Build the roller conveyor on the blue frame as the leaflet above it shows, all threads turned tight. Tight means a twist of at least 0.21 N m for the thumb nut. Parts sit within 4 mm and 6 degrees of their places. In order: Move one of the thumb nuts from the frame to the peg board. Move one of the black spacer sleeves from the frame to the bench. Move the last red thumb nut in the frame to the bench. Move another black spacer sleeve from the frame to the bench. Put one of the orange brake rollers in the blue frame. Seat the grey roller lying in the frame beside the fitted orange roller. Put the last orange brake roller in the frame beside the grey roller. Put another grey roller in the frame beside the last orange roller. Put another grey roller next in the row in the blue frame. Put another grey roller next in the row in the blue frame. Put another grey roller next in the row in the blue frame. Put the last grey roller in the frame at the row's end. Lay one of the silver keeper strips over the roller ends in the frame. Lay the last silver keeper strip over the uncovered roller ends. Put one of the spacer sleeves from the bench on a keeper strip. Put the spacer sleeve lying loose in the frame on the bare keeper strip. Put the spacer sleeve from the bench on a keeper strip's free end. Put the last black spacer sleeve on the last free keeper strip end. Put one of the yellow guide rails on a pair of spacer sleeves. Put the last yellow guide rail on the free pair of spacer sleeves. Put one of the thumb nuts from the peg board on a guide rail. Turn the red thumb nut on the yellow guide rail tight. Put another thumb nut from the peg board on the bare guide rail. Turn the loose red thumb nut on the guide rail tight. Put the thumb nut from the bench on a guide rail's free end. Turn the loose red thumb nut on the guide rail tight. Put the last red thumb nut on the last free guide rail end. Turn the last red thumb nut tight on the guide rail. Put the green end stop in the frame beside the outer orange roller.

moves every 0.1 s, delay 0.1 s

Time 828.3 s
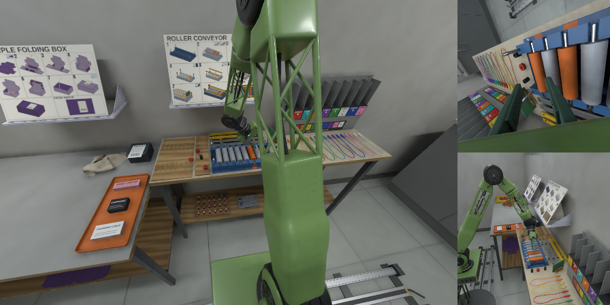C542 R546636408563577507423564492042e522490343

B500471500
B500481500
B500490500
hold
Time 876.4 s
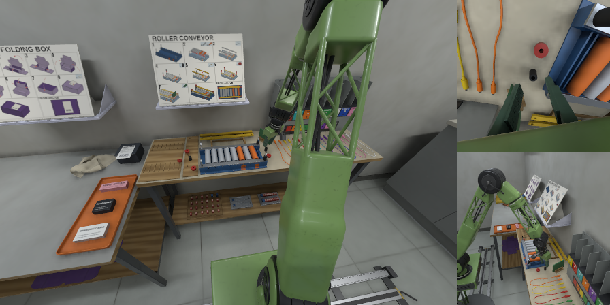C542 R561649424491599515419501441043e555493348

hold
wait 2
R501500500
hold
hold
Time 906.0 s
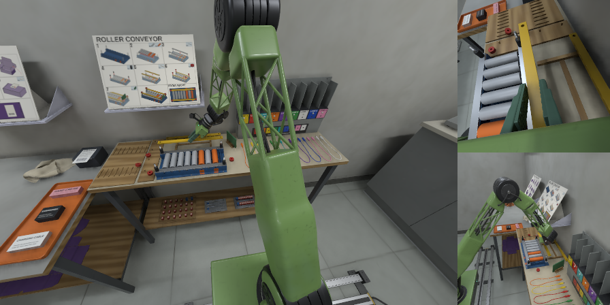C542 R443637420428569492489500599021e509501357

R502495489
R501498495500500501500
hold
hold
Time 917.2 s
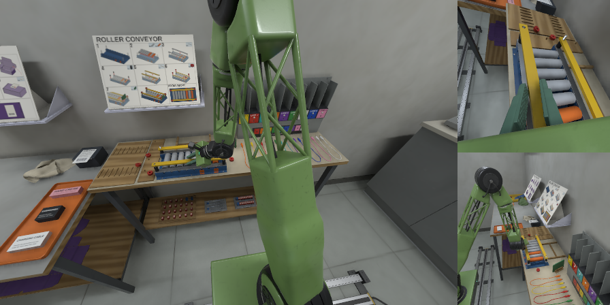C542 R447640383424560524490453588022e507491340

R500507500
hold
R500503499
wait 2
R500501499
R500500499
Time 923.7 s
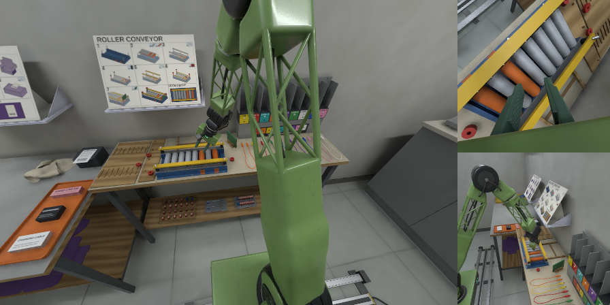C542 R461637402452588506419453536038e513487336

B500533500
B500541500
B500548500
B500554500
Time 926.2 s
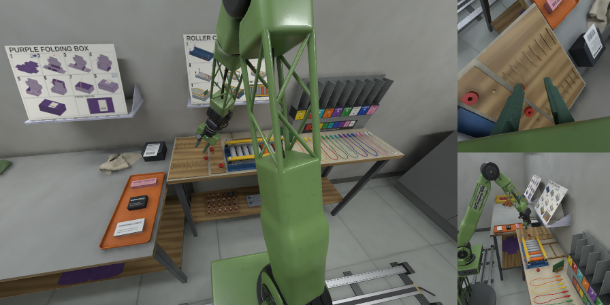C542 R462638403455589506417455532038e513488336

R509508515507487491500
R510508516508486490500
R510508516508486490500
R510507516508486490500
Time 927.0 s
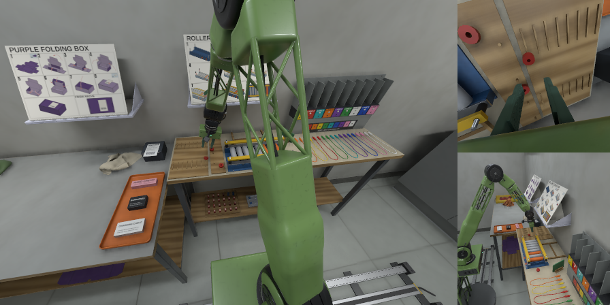C542 R471645417479597512403481486038e509492343

R508507515508488491500
R507505513506489492500
R506504511505492494500
R504503507503494496500
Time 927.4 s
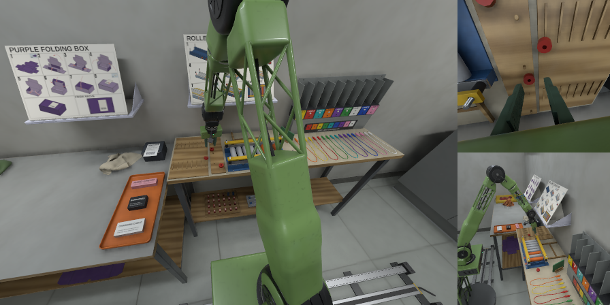C542 R475647423489598519405496468038e507494345

R503502504502496497500
hold
hold
hold
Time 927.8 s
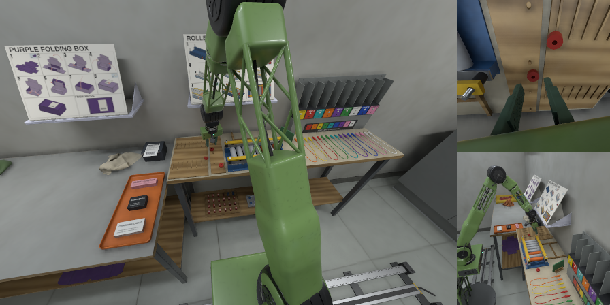C542 R476648424492597521407500463038e506494346

hold
hold
R501500500
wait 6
R500510502
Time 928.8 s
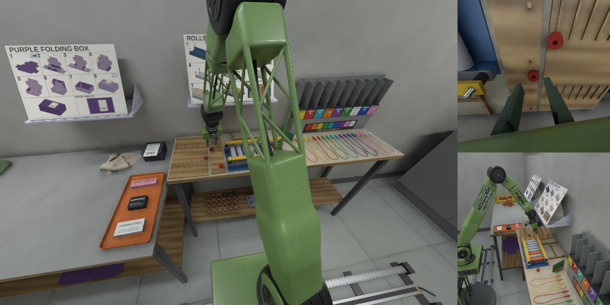C542 R476648424492597521407500464038e507494346

R499520504
R498525505
R498521504
R499516503
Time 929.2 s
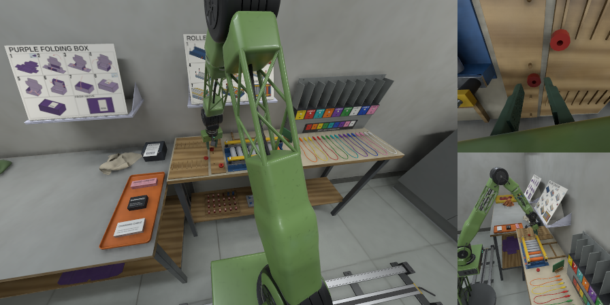C542 R476656426492597521407500464038e504499353

R499511502
R500504500501500500500
hold
R500500500
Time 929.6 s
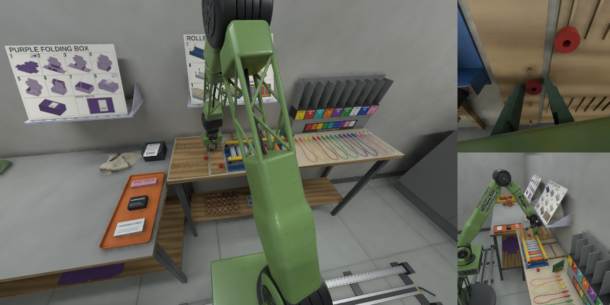C542 R476660426492597521407500464038e503501355

hold
hold
hold
R500500500500500500480
hold
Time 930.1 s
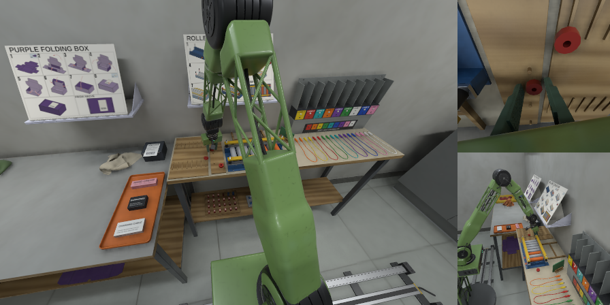C542 R475660426492597521407500464036e503501355

hold
hold
hold
hold
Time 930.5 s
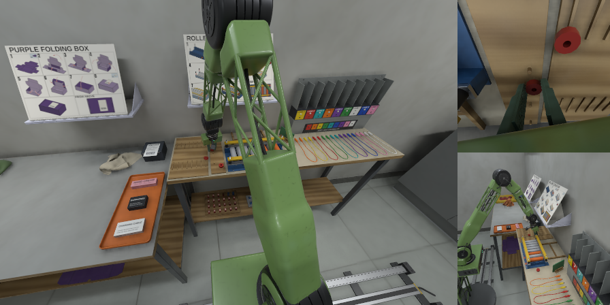C542 R475660426492597521407500464027e503501355

R501495498
R501485496500499500500
R504475488500497500500
R508469477500494500500
R516467476500491500500
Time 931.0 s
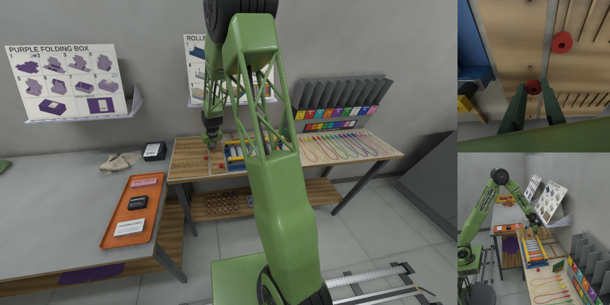C542 R477650421491597521409500459027e507494345

R526467487500490500500
R533472501499490500500
R533478511499491499500
R528484514500493499500
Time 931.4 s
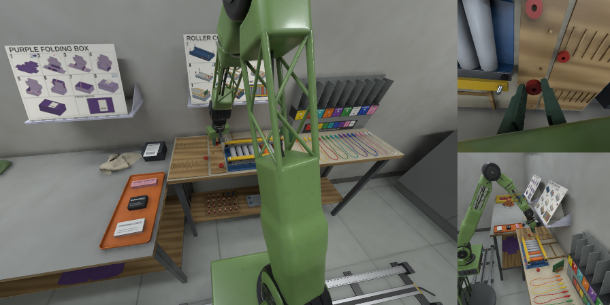C542 R488639419488597520415500448027e517487337

R523488513500495500500
R518490510500496500500
R512494506
R506497503
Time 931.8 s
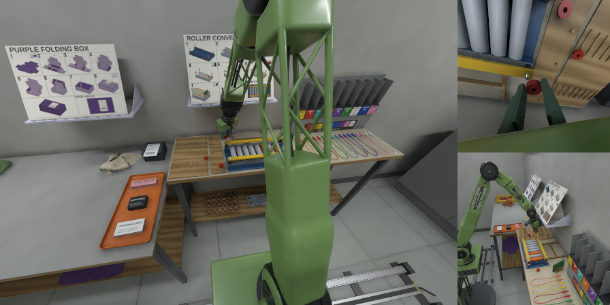C542 R497634423487597518419500441027e523486336

hold
R500500501500499500500
hold
hold
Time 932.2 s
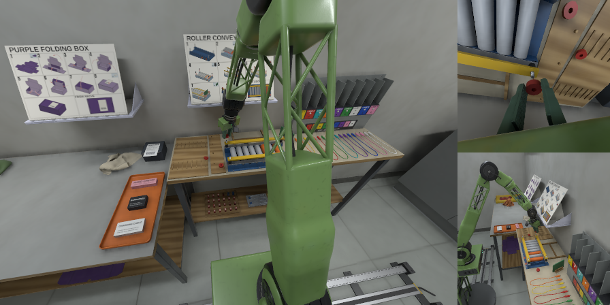C542 R498633424487597518420500441027e523486336

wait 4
R501502500
R501505500
R501511500
R500514500
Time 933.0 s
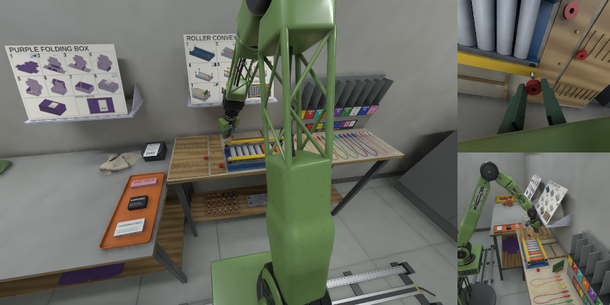C542 R498635424487597518420500441027e523487338

R500514500
R500512499
R500509500
R500507500
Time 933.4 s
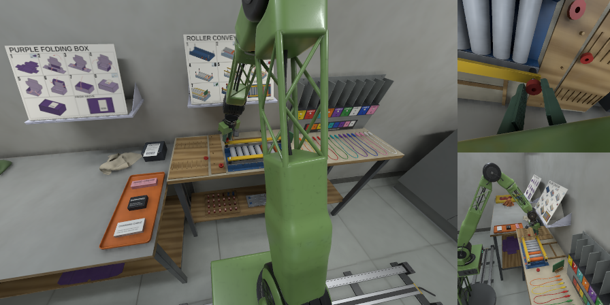C542 R498641424487597518420500441027e522489342

hold
hold
R500502500498517503500
R500502500495534506500
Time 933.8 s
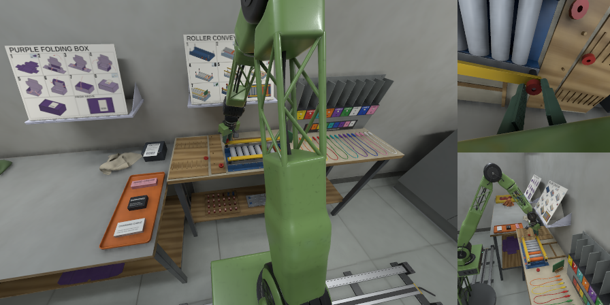C542 R498641424487597519418500443027e522489342

R500502499494540508500
R499502499494540509500
R499502499494540509500
R499501499493540510500
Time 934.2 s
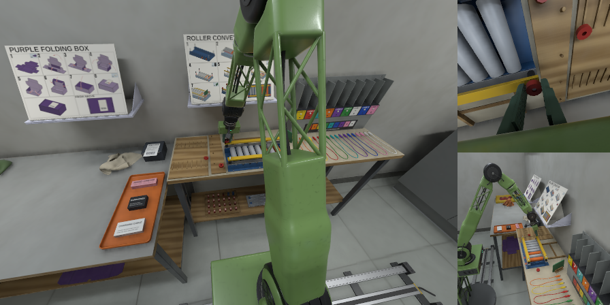C542 R498642424488597520401488498027e521489342

R499501499494540510500
R499501500494541509500
R500500500494541509500
R499500500494540509500
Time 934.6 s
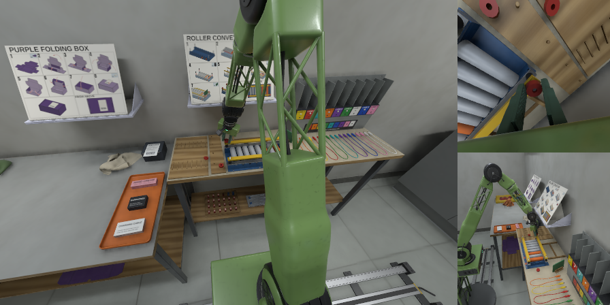C542 R498642423488598518419480555028e522489342

R499500500495540509500
R500500500495540508500
R500500500495540508500
R500500500495541508500
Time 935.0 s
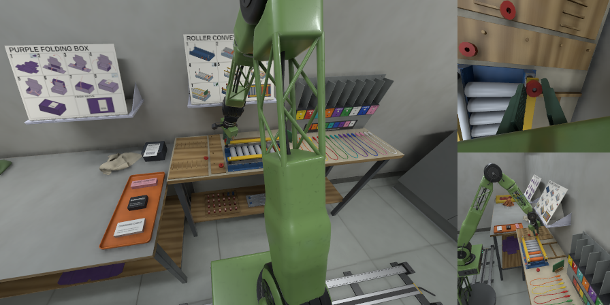C542 R498642424487597519467478592028e522489342

R500500500494540508500
R500500500493540508500
R500501500493540508500
R500501500494540507500
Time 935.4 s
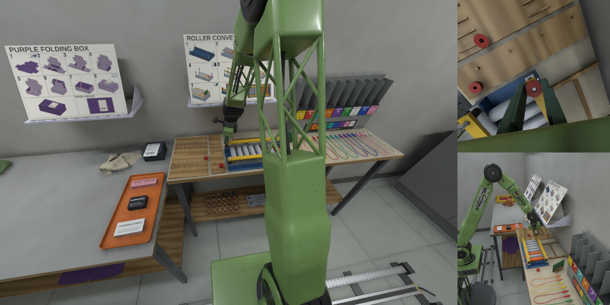C542 R498642424486597519528485595028e522489342

R500501500494540507500
R500500500494539508500
R500500500494539508500
R500500500494540507500
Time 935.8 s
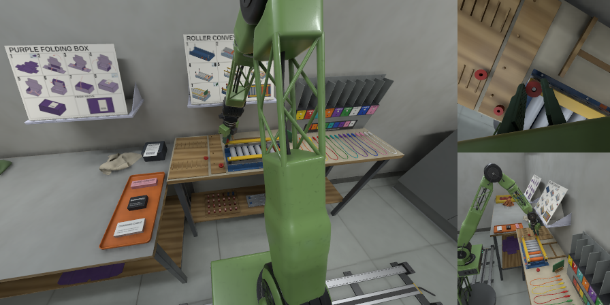C542 R498642424486597519577498563026e522489342

R500500500494540508500
R499501500495529507500
R499500500498513504500
hold
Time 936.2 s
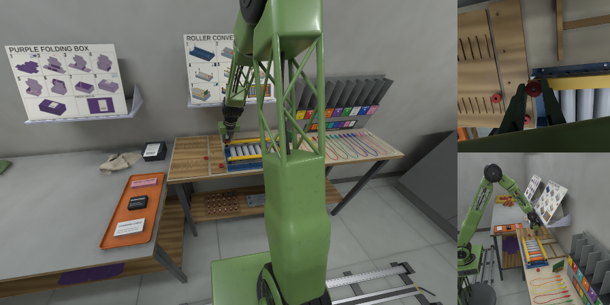C542 R498642424488597519598509520026e521490342

hold
R499500499502484498510
R499501499504468495508
R500501500505461494500
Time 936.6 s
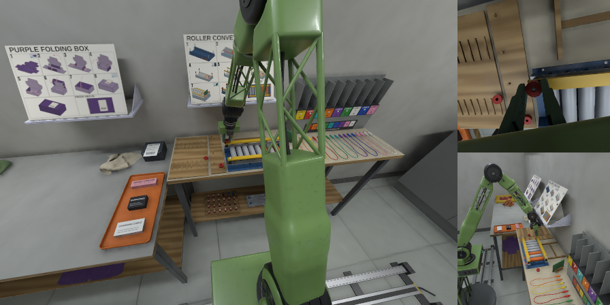C542 R498642424488597519594505535033e521490342

R500500500505460494500
R500500499506460493500
R500500499506461493500
R500500500506461493500
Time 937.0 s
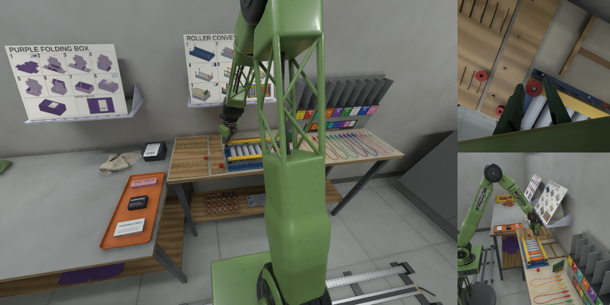C542 R498642424487597519552491585034e522490342

R500500501506461493500
R500500500506461492500
R500500500505461492500
R500500500505460493500
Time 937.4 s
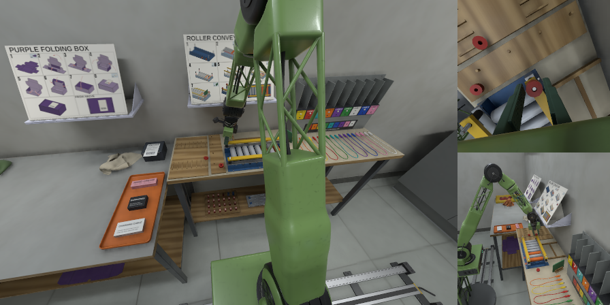C542 R498642424487597519502481598034e522490342

R500500500506461493500
R500500500506461493500
R500500500506461492500
R501501500506461492500
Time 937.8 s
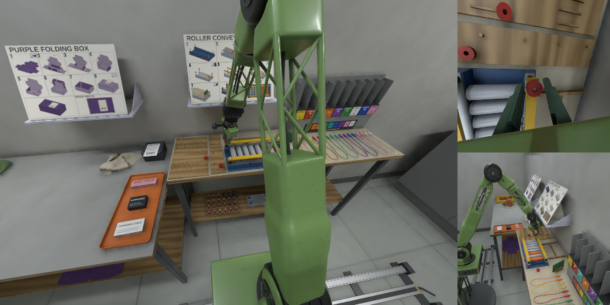C542 R498642424486597519445477580034e522490342

R500500499505461493500
R500500500505461493500
R500500501506460493500
R500499500506460492500
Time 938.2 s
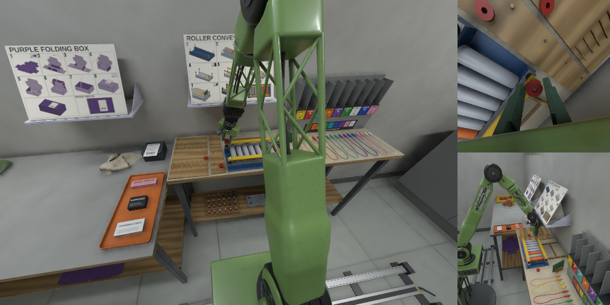C542 R498642424486597519408481534034e522490342

R500500500506461492500
R499500500506461493500
R500500500505461493500
R501500500505461492500
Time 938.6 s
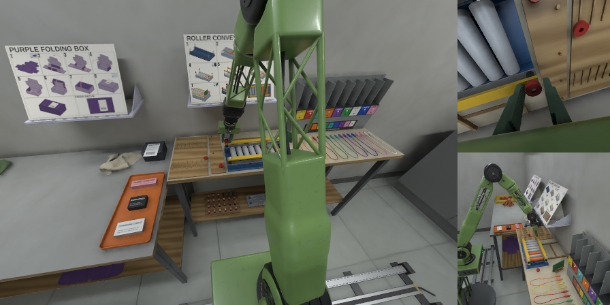C542 R498642424486597519404491475034e522490342

R500500500506461492500
R500500500506461493500
R500500500506461493500
R500500500506461493500
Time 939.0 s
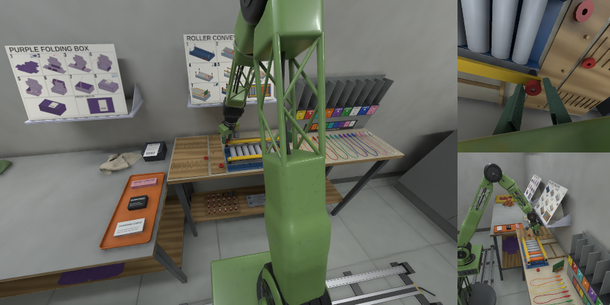C542 R498642424486597519434505425034e522489342

R500500500505461492500
R500500500505461492500
R500500500506461493500
R500500500506461493500
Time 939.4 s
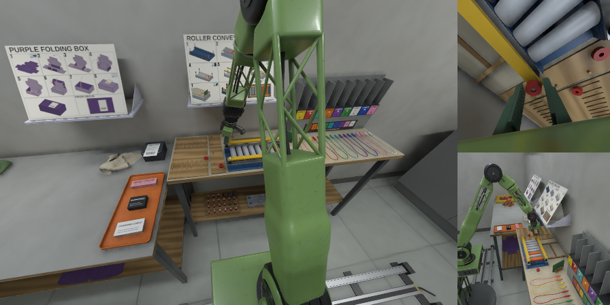C542 R498642424487597519488517402034e522489342

R500500500506461492500
R500500500506461492500
R500500500505461493500
R500501500505461493500
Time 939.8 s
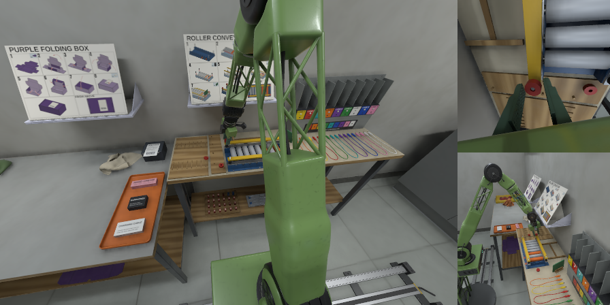C542 R498642424487597519546523414034e522490342

R500500500506461493500
R500499500506460493500
R500500500506460492500
R500501500505464493500
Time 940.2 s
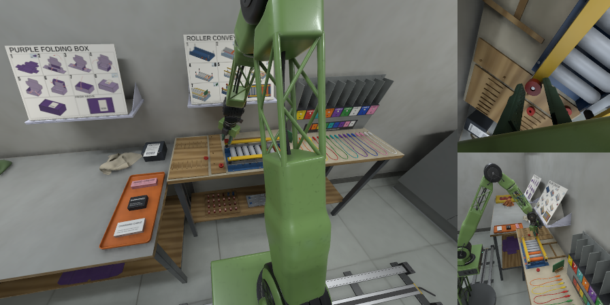C542 R498642424486597519588521457034e522490342

R500500500503478496500
R500500501501492499500
hold
hold
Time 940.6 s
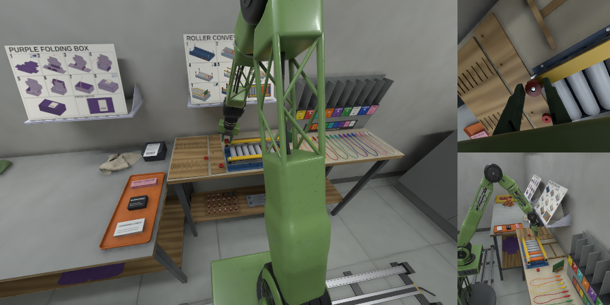C542 R498642424486597519597517484034e522490342

R500500500498517503488
R500500500495533506500
R500500500494539507500
R500500500494539507500
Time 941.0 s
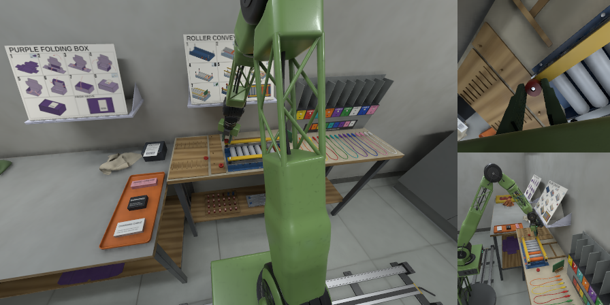C542 R498642424486597519586521454027e522490342

R500500500495539508492
R500500500495540508500
R500500500494540508500
R500500499494539508500
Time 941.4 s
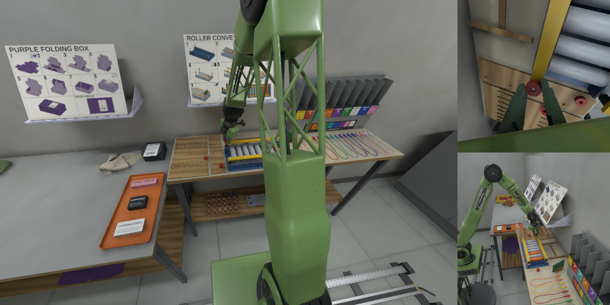C542 R498642424487597519543523412027e522490342

R500500500494539508500
R500500500494539508500
R500500500494539507500
R500500500495540507504
